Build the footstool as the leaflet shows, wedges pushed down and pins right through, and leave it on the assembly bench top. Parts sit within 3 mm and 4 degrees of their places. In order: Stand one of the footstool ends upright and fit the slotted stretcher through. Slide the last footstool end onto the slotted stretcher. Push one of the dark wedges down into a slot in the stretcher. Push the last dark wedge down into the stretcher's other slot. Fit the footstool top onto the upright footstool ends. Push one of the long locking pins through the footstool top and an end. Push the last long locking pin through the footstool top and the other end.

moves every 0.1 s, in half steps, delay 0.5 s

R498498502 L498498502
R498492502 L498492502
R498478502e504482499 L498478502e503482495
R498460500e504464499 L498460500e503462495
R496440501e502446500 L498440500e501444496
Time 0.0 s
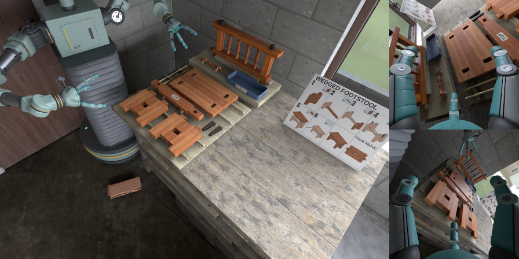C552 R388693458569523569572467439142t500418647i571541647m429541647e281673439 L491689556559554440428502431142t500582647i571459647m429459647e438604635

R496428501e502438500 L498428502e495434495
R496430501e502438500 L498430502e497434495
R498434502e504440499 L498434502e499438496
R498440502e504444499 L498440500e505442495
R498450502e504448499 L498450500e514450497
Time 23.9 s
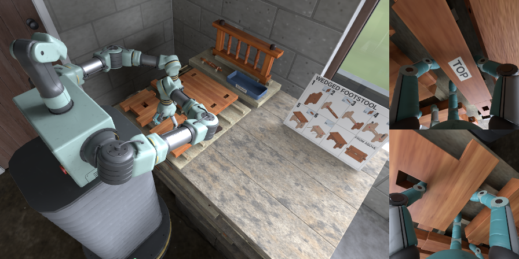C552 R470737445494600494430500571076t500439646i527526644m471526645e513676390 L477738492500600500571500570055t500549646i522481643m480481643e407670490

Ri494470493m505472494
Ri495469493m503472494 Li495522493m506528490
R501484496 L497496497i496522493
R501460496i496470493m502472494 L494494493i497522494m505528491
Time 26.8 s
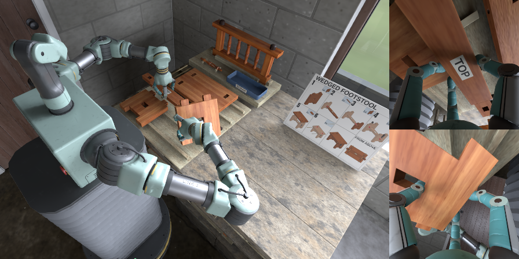C552 R494707417462559571410494456076t500435645i527524645m470523645e533668306 L465724487500600500571500570049t500552646i518485643m485484643e395661496

R575512479547468529500 Li501522495m500526493
R575510479547472529500
R556504486540480522500
hold
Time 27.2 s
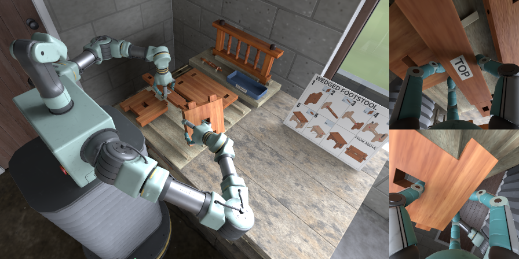C552 R502709415449543575416495445076t500435645i527524645m469522645e529676301 L465724487500600500571500570049t500552646i518485643m485484643e395661496

L496494499
hold
hold
hold
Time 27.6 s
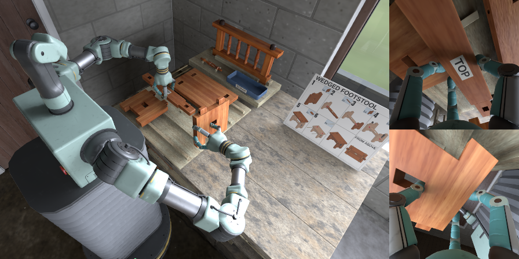C552 R513711412432517572427496432076t500435645i527524645m469522645e526688306 L465724487500600500571500570049t500552646i519485643m485484643e395661496

R498496500503500497500
hold
R496494499505500497500
R496494499 L496496501
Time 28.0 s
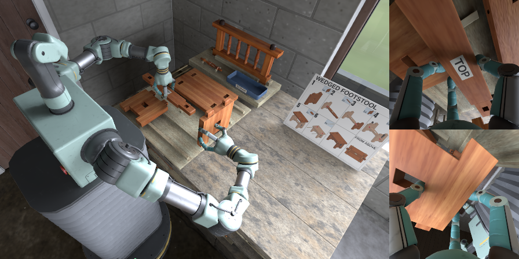C552 R516711411430509570429498429076t500435645i527523645m469522645e525690308 L465724487500600500571500570049t500552646i519485643m485484643e395661496

hold
hold
hold
hold
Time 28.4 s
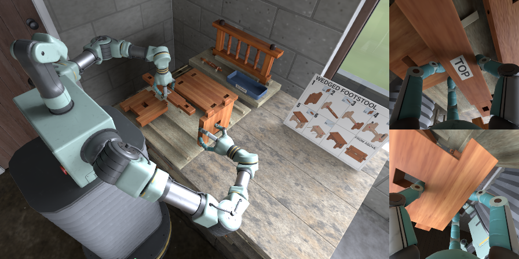C552 R516711411430509570429499429076t500435645i527523645m469522645e525690308 L465724487500600500571500570049t500552646i519485643m485484643e395661496

B500497500
B501489500
B501479500
B502470500
B502461500
B503453500
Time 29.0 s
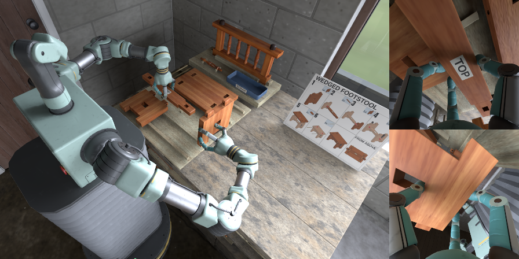C552 R516711411430508570429499429076t500435645i527523645m469522645e526690308 L465724487500600500571500570049t500552646i519485643m485484643e395661495

L499494496 B503446500
B504441499
B504437499
B504434499
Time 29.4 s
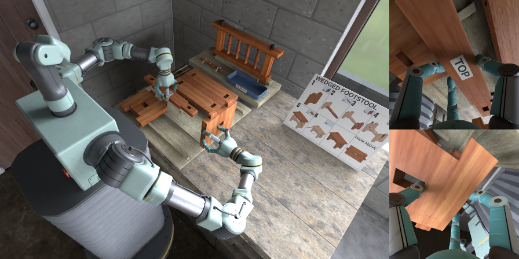C552 R523711405429509570429499429076t500435645i527523645m469522645e534690301 L472724481500600500571500570049t500552646i519485643m485484643e404661488

B504433500
B504432500
B504433500
B503435500
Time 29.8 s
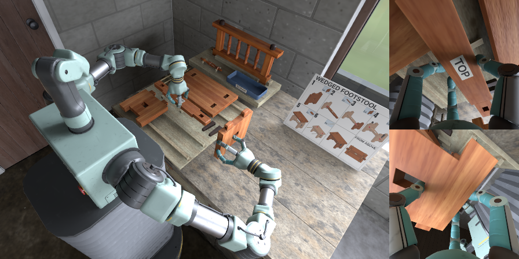C552 R540711390430508571429499429076t500435645i527523645m469522645e552690285 L489724466500600500571500570049t500552646i519485643m485484643e422661472

B503439500
B503445499
B503451499
B503458500
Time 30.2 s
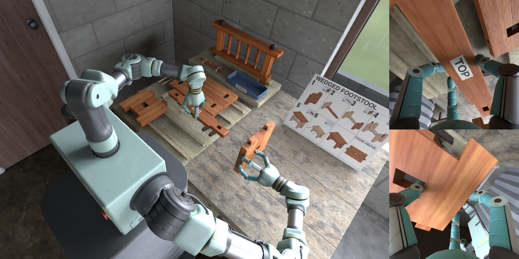C552 R562711371430508571429499429076t500435645i527523645m469522645e573690266 L511724447500600500571500570049t500552646i519485643m485484643e443661454

B502466500
B501476500
B501485500
hold
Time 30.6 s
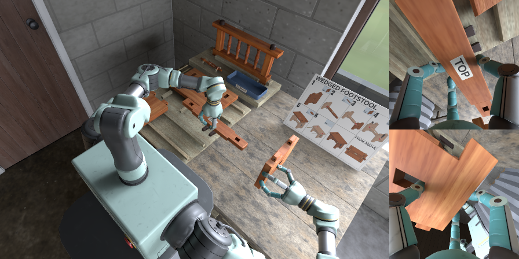C552 R580711354430508571429499430076t500435645i527523645m469522645e590690250 L529723431500600501571500570049t500552646i519485643m485484643e460661438

hold
hold
hold
hold
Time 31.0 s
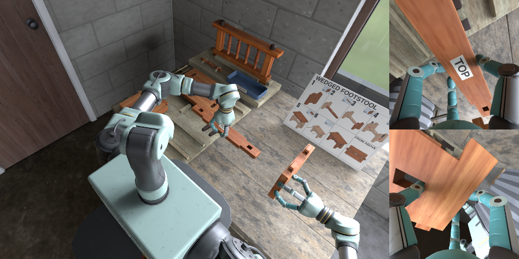C552 R590711346430508571429499430076t500435645i527523645m469522645e599690243 L539724422500600501571500570049t500552646i519485643m485484643e468661431

R499498496 L503494493
R497514495503500497500 L510496481
R494534493505498497500 L521498465502498500500
R494554491505498495500 L534498450
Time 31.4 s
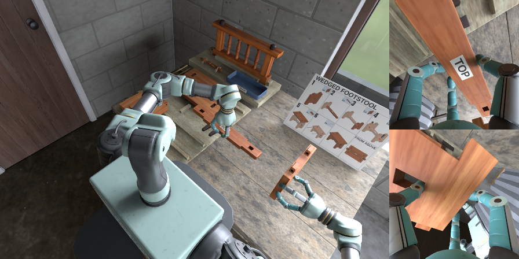C552 R590711346430509571429499429076t500435645i527523645m469522645e599690243 L539724423500600500571500570049t500552646i519485643m485484643e469661431

R494564489507498494500 L542498438
R495562489 L547498434503498497500
R494552491 L548498432
R495540495 L547498432503498497500
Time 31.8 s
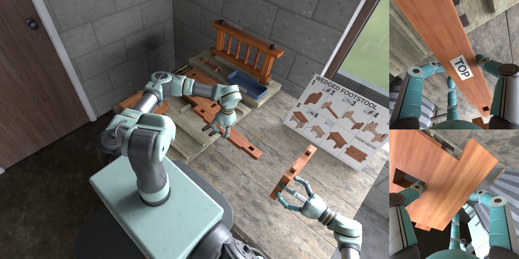C552 R590712345430508571429500430076t500435645i527523645m469522645e599691243 L540724421500600501571500570049t500552646i519485643m485484643e471661430

R495530497 L540498440
L527496457502498500500
R496506501
L504496489
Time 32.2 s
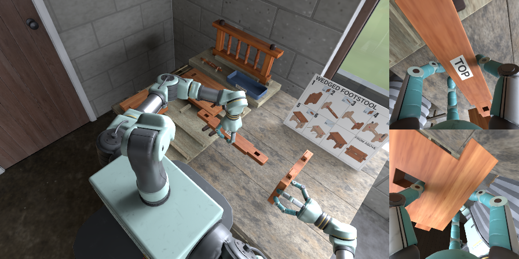C552 R590722344429508570430502429076t500435645i527523645m469522645e597695245 L547724412500600502570499571049t500552646i519485643m485484643e479663427

R496502499
hold
Ri499471494m505475494
Rt500520501i503487498m497494499
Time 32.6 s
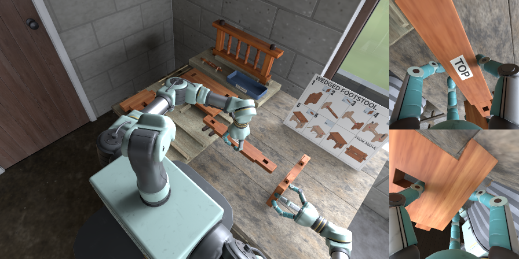C552 R590727344429507570430503429076t500435645i526523645m469522645e596697246 L553724403501600503570498572049t500552646i519485643m485484643e486663424

Rt500495501i516510502m483510501
Rt500496502
Ri517509501m483510500
R496500499498500500500t500495501i516510499m485509498
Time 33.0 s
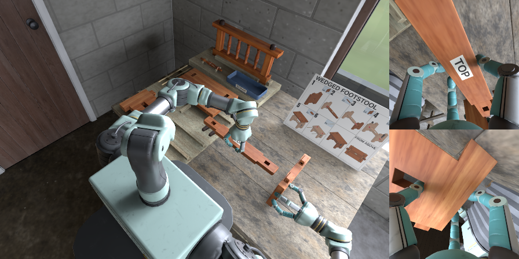C552 R590727344429507570430504429076t500434645i525523644m468521645e596697247 L554725403500600503569498572049t500552646i519485643m485484643e486663424

Rt500492499i512507498m493504499
Rt500490498i507503499m498501499
Rt500493499i503497500m502498501
Rt500496500i502495501
Rm501498501
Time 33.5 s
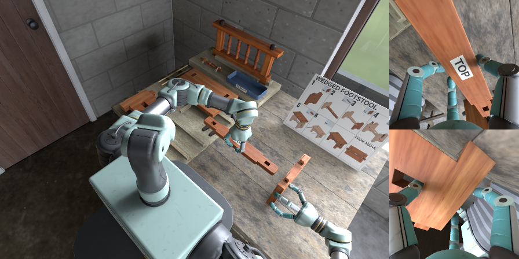C552 R590728344429508570430504429105t500429647i541532646m451531646e596697246 L554724403500600503570498572049t500552646i519485643m485484643e486663424

Rt500501501i501497501
Rt500503501i501498501
hold
Rt500502500
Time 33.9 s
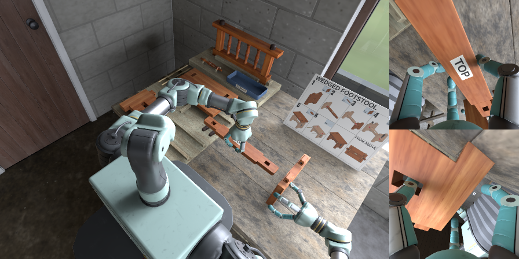C552 R590728344429508570430503429121t500419645i551535645m446533646e596697247 L554724403500600503570498572049t500552646i519485643m485484643e486663424

Rt500501500
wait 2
R496496501
R494496501
hold
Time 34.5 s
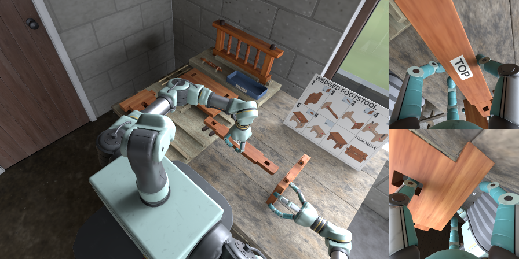C552 R590728344429508570430503429119t500421647i553531647m447531646e596697247 L554724403500600503570498572049t500552646i519485643m485484643e486663424

hold
R496496501
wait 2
R516492480498500500500t500514500i494496500m507496500
R537484463496502501500t500518500i490494500m511493500
R554450455479514505500t500516500i490494500
R555412463461526509500t500502500i496498500m504497500
R551376479443536512500t500496500
R541356493434542515500t500506500i490494499m511494499 L498494498
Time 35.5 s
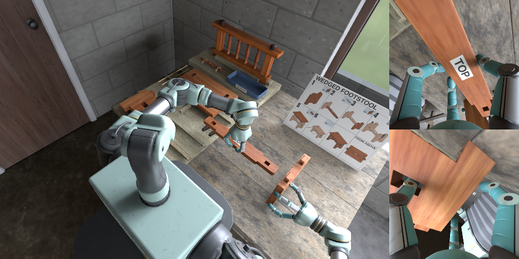C552 R589728344429508570430503429118t500422647i553531647m447531646e596697247 L554724403500600503570498572049t500552646i519485643m485484643e486663424

R536350504430546515500t500508500i498498500m502499500e529364445 L507494492
R533350509428548516500t500516500 L519496486
R526368517428550518500t500512500i491495499m507496499 L530496477
R520390524426550518500t500501499i501501500m498501500 L533496472500502498500
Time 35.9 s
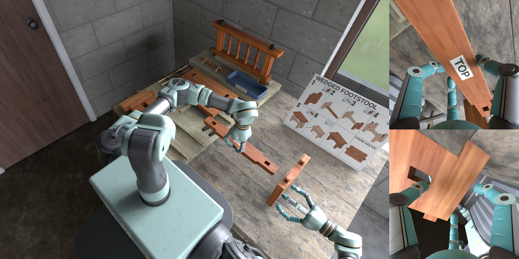C552 R598721338434515574425493434093t500436647i544525647m457525646e599687237 L554725403500600503570498572049t500552646i519485643m485484643e486663424

R506426538426552518500t500502499 L527496476
R497456552424552517500
R488480564424552517500t500503500
R481494572422552517500
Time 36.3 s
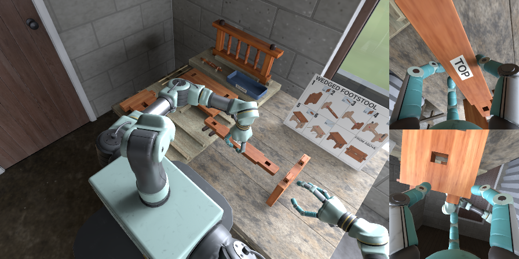C552 R604699339450539577414467461081t500447647i541523647m460523646e603667230 L555724401500600503570498572049t500552646i519485643m485484643e489663422

R479502574421554515500
R479506574421552515500
R480508568427550514500
R480508560435544512500
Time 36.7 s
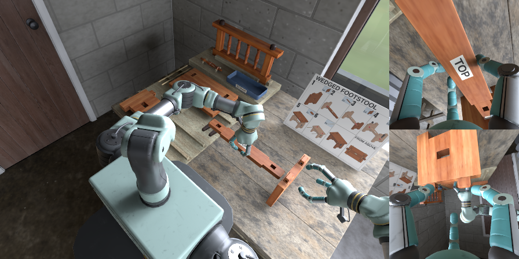C552 R606689344464564568413451500079t500451646i541523647m459524646e608658239 L560724398501600503570498571049t500552646i519485643m485484643e492663420

R485504544453532508500
hold
R494498510486508501500
hold
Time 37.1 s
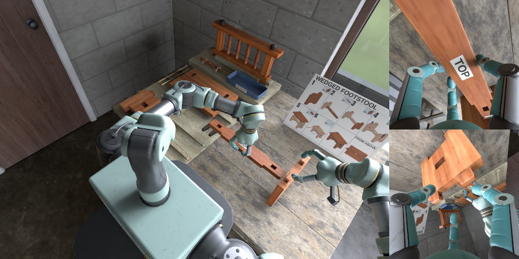C552 R604691355472585545424452543079t500452646i541524647m459524646e613651262 L560725398501600502570497571049t500552646i519485643m485484643e492663420

hold
hold
hold
hold
